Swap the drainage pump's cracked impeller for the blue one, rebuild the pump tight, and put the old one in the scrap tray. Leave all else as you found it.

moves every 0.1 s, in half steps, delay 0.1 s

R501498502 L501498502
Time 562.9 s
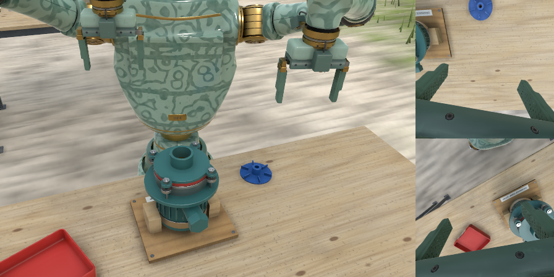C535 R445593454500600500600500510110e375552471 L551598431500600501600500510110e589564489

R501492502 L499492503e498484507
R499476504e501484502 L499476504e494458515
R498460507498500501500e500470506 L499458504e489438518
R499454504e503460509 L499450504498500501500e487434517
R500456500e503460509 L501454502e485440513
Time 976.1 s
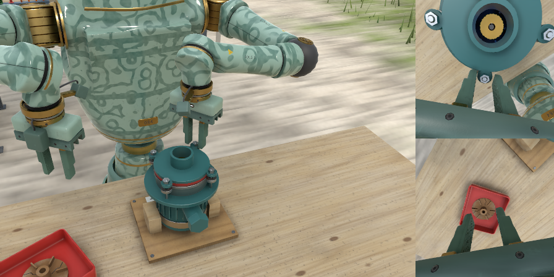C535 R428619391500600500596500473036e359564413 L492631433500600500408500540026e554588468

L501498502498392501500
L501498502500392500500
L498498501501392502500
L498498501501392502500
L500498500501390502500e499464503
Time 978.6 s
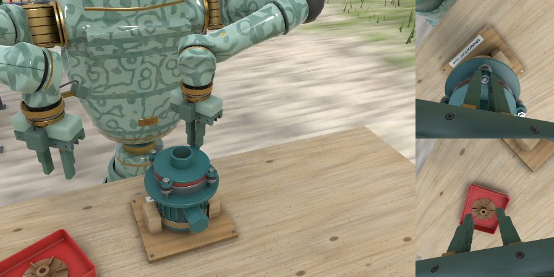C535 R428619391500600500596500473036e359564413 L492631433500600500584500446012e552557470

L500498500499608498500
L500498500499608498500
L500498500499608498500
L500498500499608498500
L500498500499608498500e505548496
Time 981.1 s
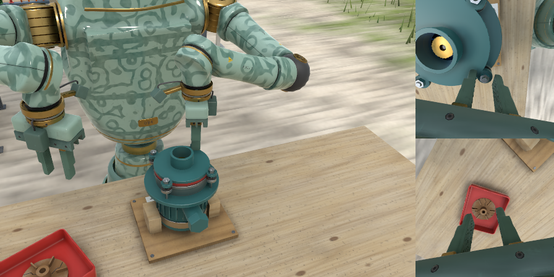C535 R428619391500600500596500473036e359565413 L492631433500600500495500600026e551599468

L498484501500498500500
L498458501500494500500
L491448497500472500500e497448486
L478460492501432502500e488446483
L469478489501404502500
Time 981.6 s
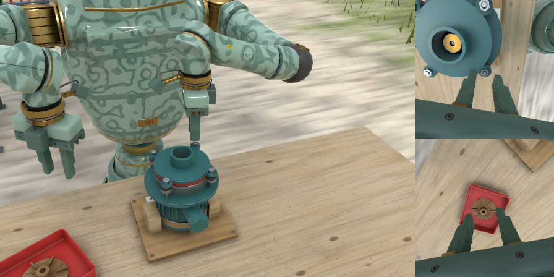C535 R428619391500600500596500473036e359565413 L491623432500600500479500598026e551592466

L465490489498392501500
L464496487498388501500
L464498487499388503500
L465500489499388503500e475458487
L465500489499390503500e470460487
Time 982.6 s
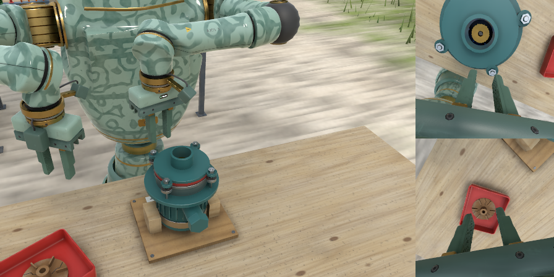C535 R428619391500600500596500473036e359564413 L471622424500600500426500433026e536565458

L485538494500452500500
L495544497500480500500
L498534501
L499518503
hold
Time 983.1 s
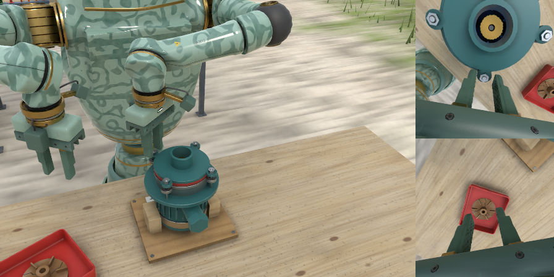C535 R428619391500600500596500474036e359564413 L469630423500600500452500412026e532565456

L501500502
hold
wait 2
L501500502500500500474
hold
hold
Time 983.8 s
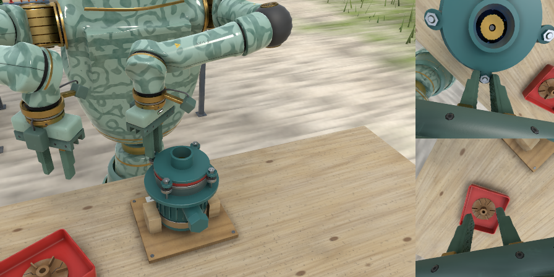C535 R428619391500600500596500473036e359564413 L469631423500600500451500413013e532566456

hold
L500500500500504500500
L500500500500528500500
L500500500500554500500
L500500500500566500500
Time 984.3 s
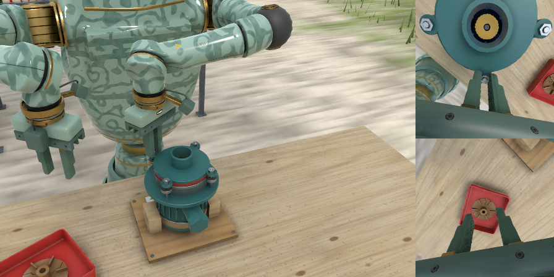C535 R428619391500600500596500473036e359564413 L469631423500600500439500421012e532567456

L500500500500564500500
L500500500500542500500
hold
hold
hold
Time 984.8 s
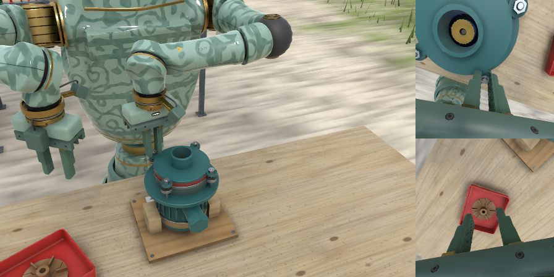C535 R428619391500600500596500473036e359564413 L469631423500600500415500448012e533572456

L499500503500502500540
L499500503500502500540
L500498500500500500530
L500498500
hold
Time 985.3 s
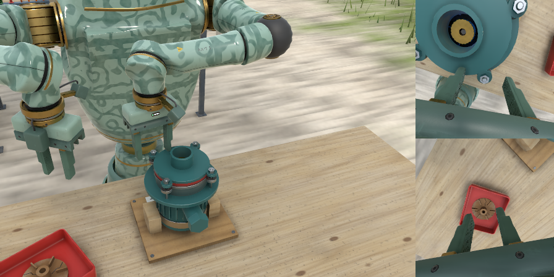C535 R428619391500600500596500473036e359564413 L468631423500600500414500448060e533572456

hold
L501486502
L503462503
L523452507
L558458514
L589472519
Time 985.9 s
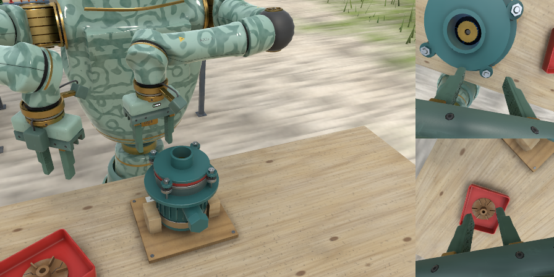C535 R428619391500600500596500473036e359564413 L470625424500600500415500448060e535567457

L604488522
L611498524
L612500526
L612498526
L612498526
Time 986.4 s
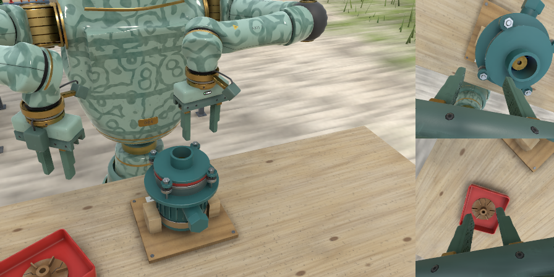C535 R428619391500600500596500473036e359564413 L498621430499600500415499448060e557567472

L612500526
L614500525
L607500523
L601500523
L583500521
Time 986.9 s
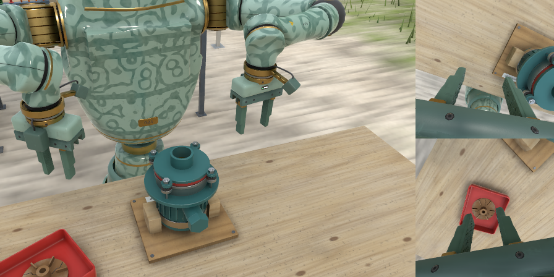C535 R428619391500600500596500473036e359564413 L528621437499600500414499448060e574571493

L562500515499500498500
L540500508
L516498503
L503498501
hold
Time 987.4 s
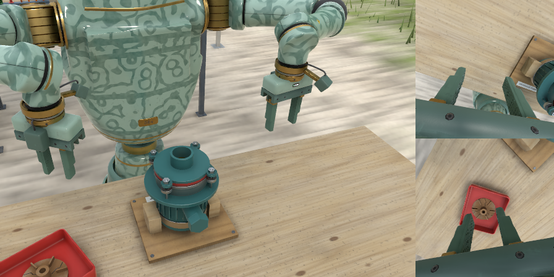C535 R428619391500600500596500473036e359564413 L543621440500600500414499448060e578573503

hold
L501500502
hold
hold
hold
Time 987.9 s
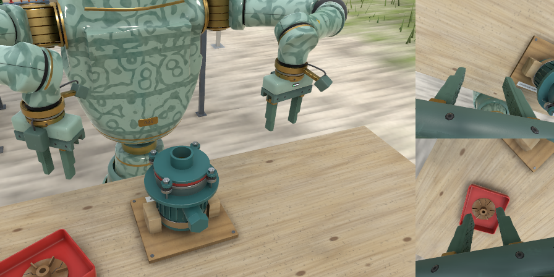C535 R428619391500600500596500473036e359564413 L543621440500600500414500448060e578573503

hold
hold
hold
hold
hold
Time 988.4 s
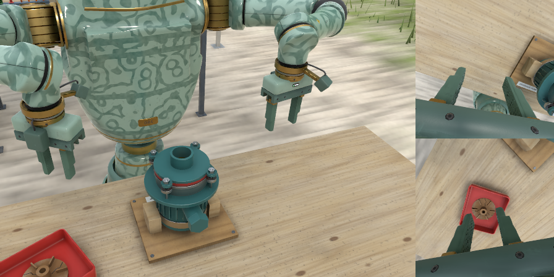C535 R428619391500600500596500473036e359564413 L543621440500600500414500448060e578573503

done
